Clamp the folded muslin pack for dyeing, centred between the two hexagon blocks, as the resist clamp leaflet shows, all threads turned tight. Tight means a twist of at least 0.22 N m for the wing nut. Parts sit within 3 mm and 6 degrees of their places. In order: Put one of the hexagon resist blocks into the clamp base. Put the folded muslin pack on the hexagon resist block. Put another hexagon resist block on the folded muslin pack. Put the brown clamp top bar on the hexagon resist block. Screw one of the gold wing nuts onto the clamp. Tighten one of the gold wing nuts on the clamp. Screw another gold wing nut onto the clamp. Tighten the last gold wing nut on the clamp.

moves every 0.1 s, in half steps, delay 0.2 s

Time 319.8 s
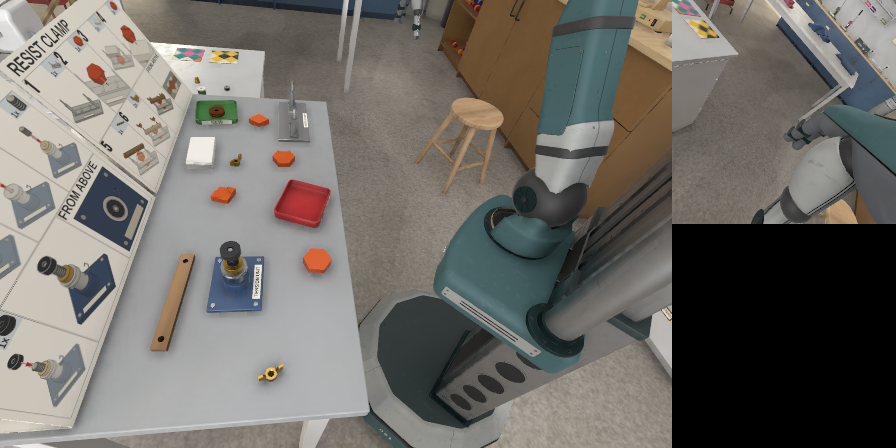C549 R558579506499600500473500596096t515488623i521606624m504606625e594518394

hold
Rm500498500
Ri498500500m500481499
Ri496500500m500456485
Ri495500500m501445462
Rm502459456
Ri498500500m502482469
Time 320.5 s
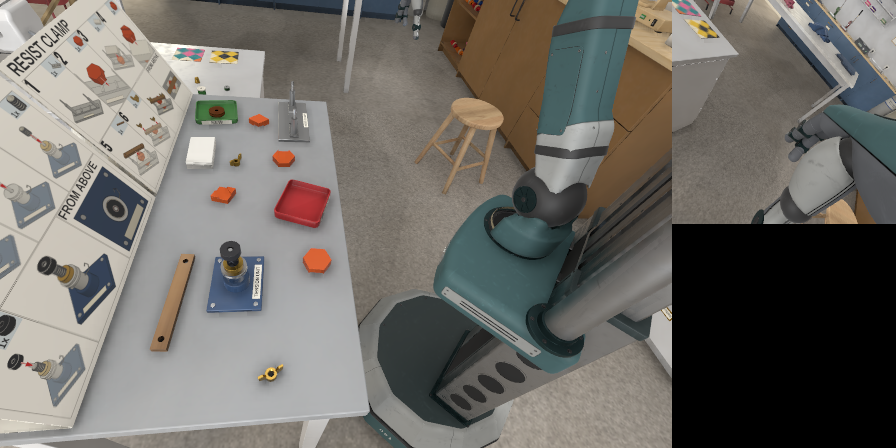C549 R558580506500600500473500596081t515488623i518606624m504561609e594518394

Rm501496487
Rm500499494
Rt500501500i499499500m500500495
R489504488501498501500t500511501i499489501m500500497
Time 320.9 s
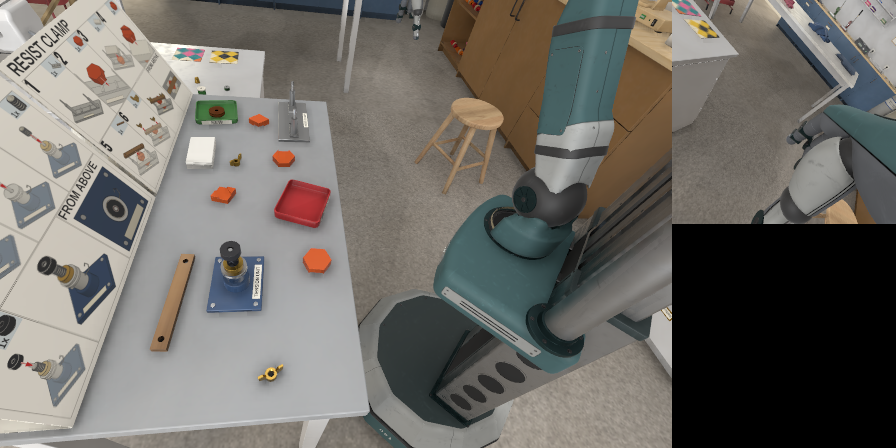C549 R558580506500600500473500596072t515488623i516605624m506544578e594518394

R470508471506496503500t500514501
R449512449510492507500t500515501i500486501
R432514432512490510500t500503500i501497500
R425518422512488510500t500513501i501485501m500500498
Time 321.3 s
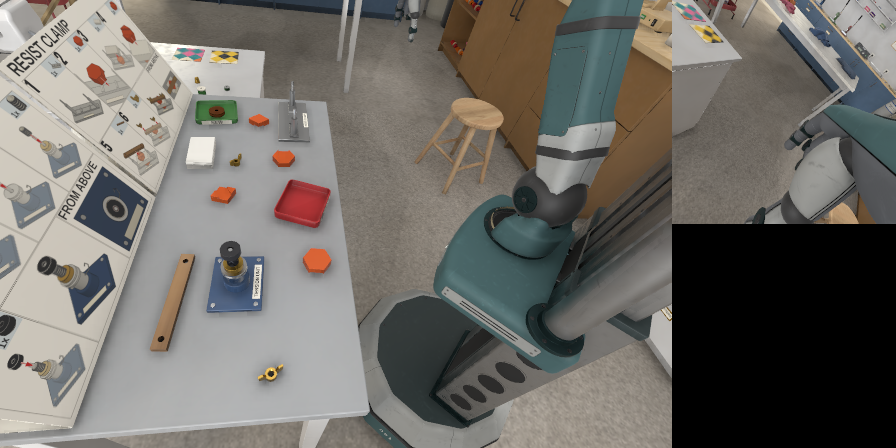C549 R552581500497600504470496595052t515501624i515593625m506544575e594516389

R423520419512486510500t500505500i500495500m500500499
R423522419511486512500
R423522419510486513500t500508499i500492499
R423522416508486514500t500499500i500501500m500500501
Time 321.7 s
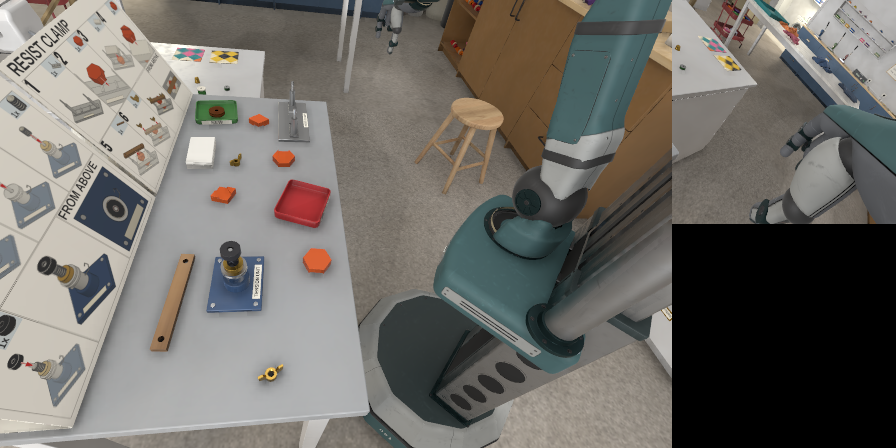C549 R537585485489599512462484591040t515509625i515584626m506544573e595512378

R424522415507484513500
R426520413507484513500
R427522412505484514500
R430522412504484513500
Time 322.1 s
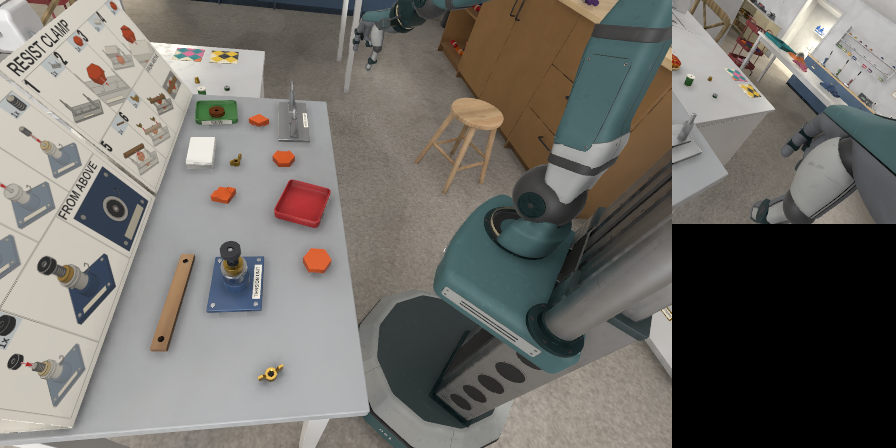C549 R522590468478596517454475585041t515509625i515585626m506544574e596511370

R431522411503482511500
R434522408500482511500
R437522405500482511500
R440522405498482510500
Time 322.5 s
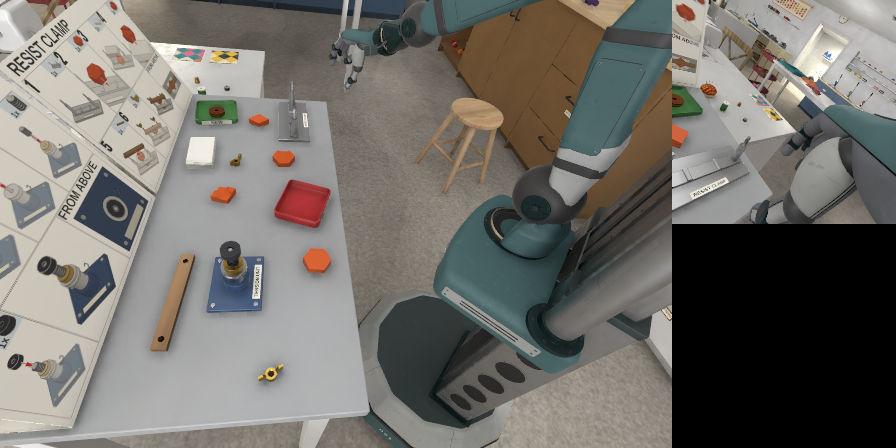C549 R508594450468594516447469579041t515508625i515585626m506544574e596510366

R443522402496482510500
R447522398494482508500
R454522397493482504500
R461522396491482503500
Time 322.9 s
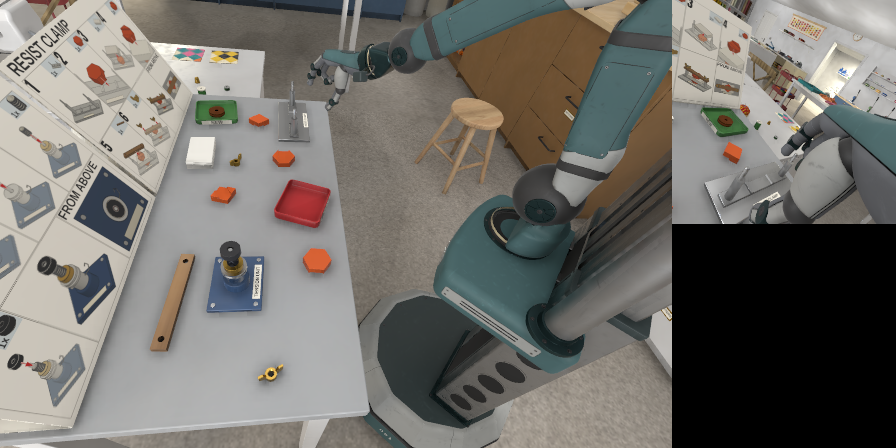C549 R497599430461591510439466572041t515508625i515585626m506544574e595510364

R466522392490480501500
R473524390490482498500
R480524389489482497500
R486524389489482497500
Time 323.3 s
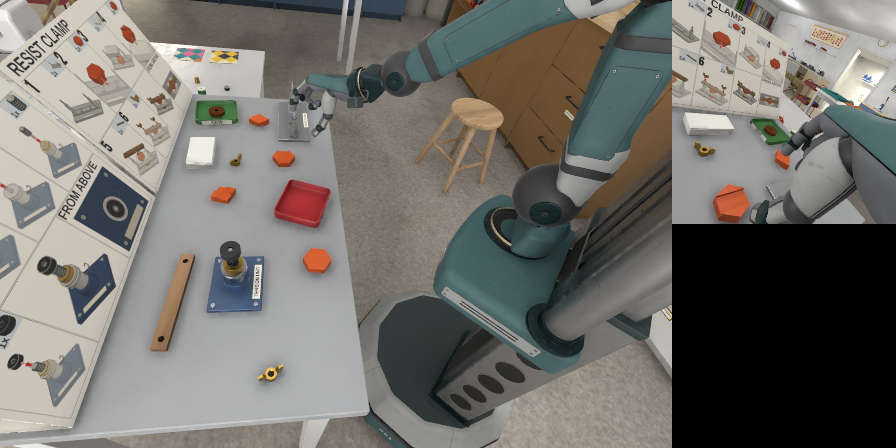C549 R491603409459591499430470565041t515508625i515585626m506544574e595510362

R491524389489482497500
R496524388489482494500
R500524387489480494500
R503524387489480494500
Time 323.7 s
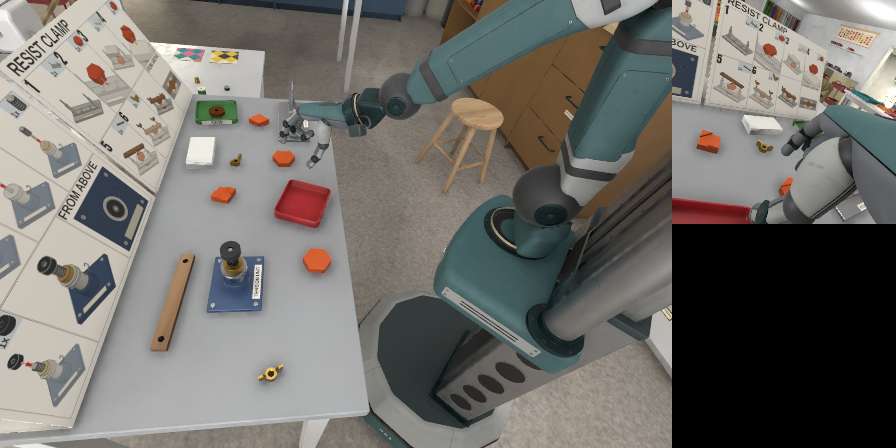C549 R489609387463592487422476558041t515508625i515585626m506544574e596510360

R507524388489480491500
R510524388489480491500
R513524389490480490500
R517526387490480490500
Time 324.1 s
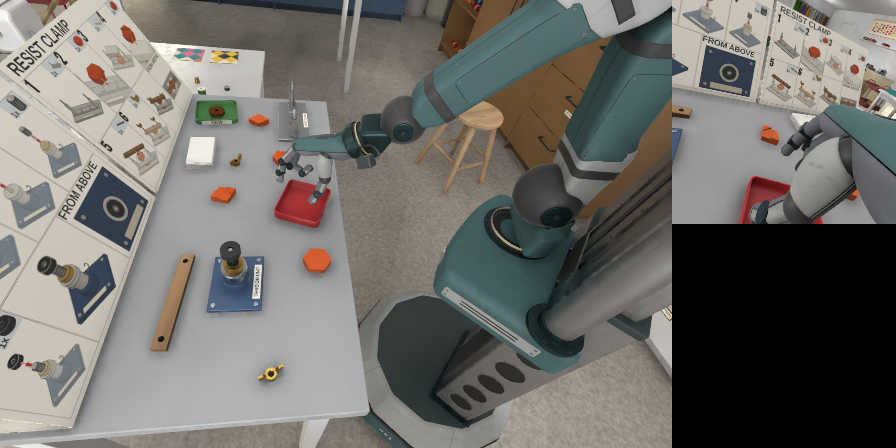C549 R491614364470592476414484548041t515508625i515585626m506544574e596510358

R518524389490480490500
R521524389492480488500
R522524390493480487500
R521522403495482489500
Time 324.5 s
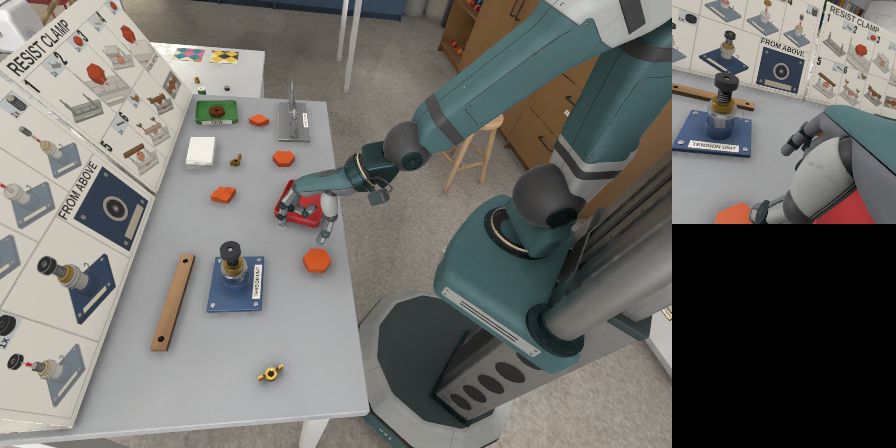C549 R495619342481593467407493536041t515508625i515585626m506544574e594510356

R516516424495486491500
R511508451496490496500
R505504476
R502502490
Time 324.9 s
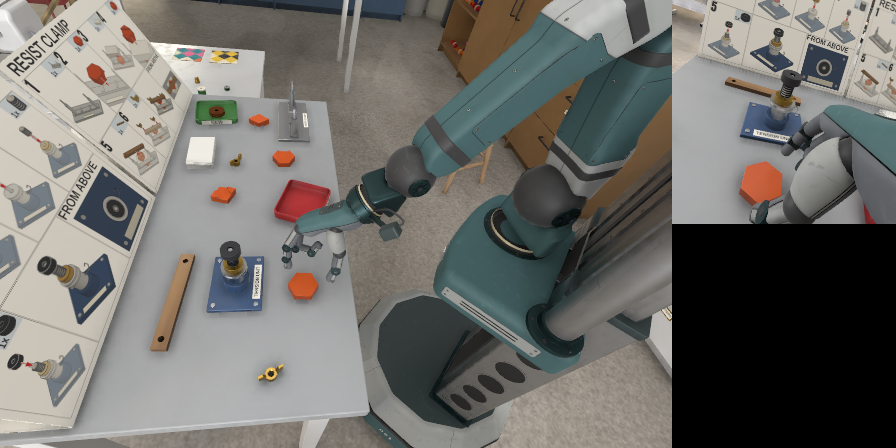C549 R499622327489592463403499526041t515508625i515585626m506544574e592510354

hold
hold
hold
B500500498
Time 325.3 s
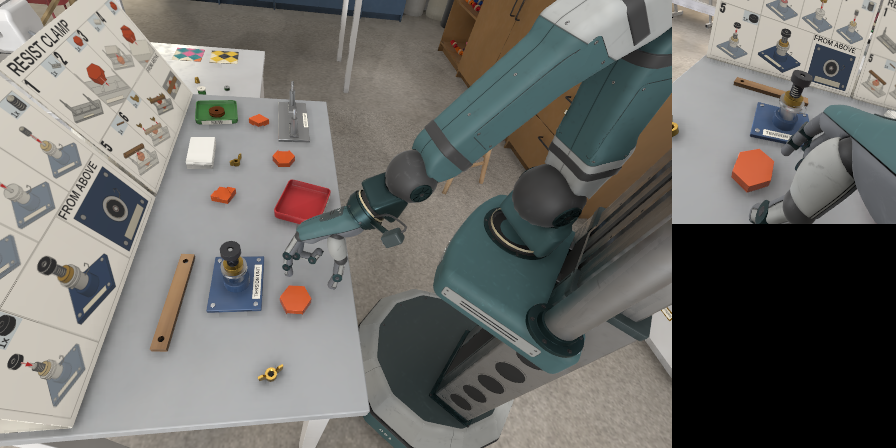C549 R499623326490592463403500525041t515508625i515585626m506544574e591510354

B500500489
B500500472
R500498503500500500500 B501500454
B501500441
R500500503 B501500436
